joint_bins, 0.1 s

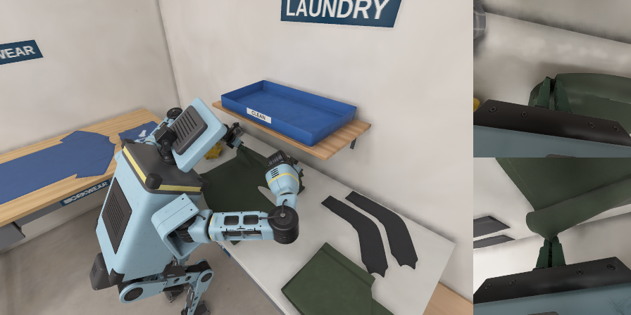R joints 135 50 -91 103 -120 69 -120, 672 -254 113, 71 1 -70, -1 100 1, 4. L joints 141 34 -100 107 64 -74 78, 627 130 86, 63 -1 -77, -1 -100 0, 10. Torso joints 274. Base. Camera -60 -795 860, 46 66 -59, 80 -60 -6

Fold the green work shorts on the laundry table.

131 132 130 136 131 133 129 12 130 128 130 131 131 124 130 12 128 128 128 128
